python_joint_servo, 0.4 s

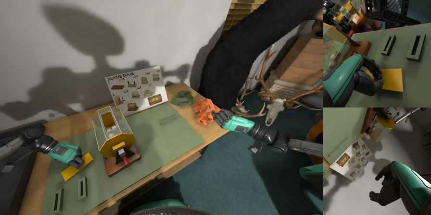R joints 68 103 -108 116 -140 -44 117, 419 -347 241, 100 6 -2, -6 100 1, 20, tips 15 22 124, 15 71 126, 7 43 74, -10 40 66, -22 39 59. L joints 30 64 -47 79 106 -82 -110, 367 368 35, 0 1 -100, 33 94 1, 14, tips 16 -34 122, 23 -62 124, 6 -63 124, -10 -40 60, -21 -40 54. Torso joints 343. Base. Head -9 40. Camera 100 -14 606, 73 -12 -68, -16 -99 1
right.servo_j([1.189, 1.790, -1.879, 2.019, -2.435, -0.765, 2.041])
right.gripper.move(0.020)
right.move_thumb(0.015, 0.022, 0.124)
right.move_index(0.015, 0.071, 0.126)
right.move_middle(0.007, 0.043, 0.074)
right.move_ring(-0.010, 0.040, 0.066)
right.move_little(-0.022, 0.039, 0.059)
left.servo_j([0.531, 1.124, -0.815, 1.375, 1.852, -1.423, -1.923])
left.gripper.move(0.014)
left.move_thumb(0.016, -0.034, 0.122)
left.move_index(0.023, -0.062, 0.124)
left.move_middle(0.006, -0.063, 0.124)
left.move_ring(-0.010, -0.040, 0.060)
left.move_little(-0.021, -0.040, 0.054)
torso.move(0.343)
base.move(0.000, 0.000, 0.000)
head.move(-0.164, 0.705)

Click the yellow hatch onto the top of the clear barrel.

right.servo_j([1.189, 1.790, -1.879, 2.020, -2.435, -0.764, 2.041])
right.move_index(0.015, 0.072, 0.125)
right.move_middle(0.007, 0.044, 0.073)
right.move_ring(-0.010, 0.041, 0.065)
left.servo_j([0.534, 1.130, -0.812, 1.383, 1.855, -1.428, -1.916])
left.gripper.move(0.000)
left.move_thumb(0.017, -0.053, 0.116)
left.move_index(0.022, -0.050, 0.121)
left.move_middle(0.006, -0.051, 0.120)
left.move_ring(-0.010, -0.041, 0.057)
left.move_little(-0.021, -0.040, 0.052)
head.move(-0.162, 0.705)
